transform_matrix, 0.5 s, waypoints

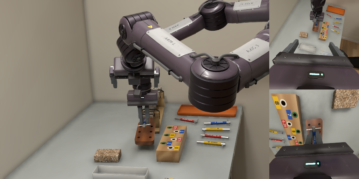R 615 -115 109, 2 -5 -100, 96 28 1, 10. L 517 160 344, 29 -67 -68, -93 -36 -4, 110. Camera -9 1330 711, 40 -87 -29, -92 -39 -7
right matrix: -0.282 0.959 0.019 0.615 0.958 0.283 -0.047 -0.115 -0.051 0.005 -0.999 0.109; gripper: 0.010
left matrix: 0.218 -0.931 0.295 0.517 -0.647 -0.363 -0.670 0.160 0.730 -0.045 -0.682 0.344; gripper: 0.110

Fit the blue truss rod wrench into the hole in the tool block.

right matrix: 0.002 0.963 0.269 0.607 0.952 -0.084 0.294 -0.090 0.306 0.256 -0.917 0.151; gripper: 0.007
left matrix: 0.217 -0.930 0.295 0.517 -0.648 -0.364 -0.669 0.159 0.730 -0.046 -0.682 0.344
